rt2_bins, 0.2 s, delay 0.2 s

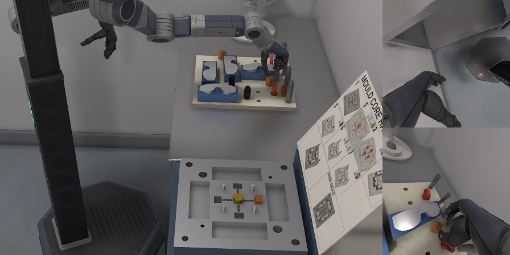R 655 -147 86, 0 0 -100, 99 16 0, 30, tips 15 24 125, 24 69 125, 6 69 125, -10 41 66, -21 39 59. L 116 258 63, -67 14 -73, -75 -9 66, 96, tips 15 12 123, 21 -106 124, 4 -106 125, -13 -107 122, -28 -104 102. Base. Camera -243 -1524 1087, 31 72 -62, 92 -39 1

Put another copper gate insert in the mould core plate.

0 128 127 122 128 128 120 175 128 128 128 128 128 128 128 128 128 128 128 128 128 128 128 128 128 128 128 128 128 0 128 128 128 128 128 128 128 128 128 128 128 128 128 128 128 128 128 128
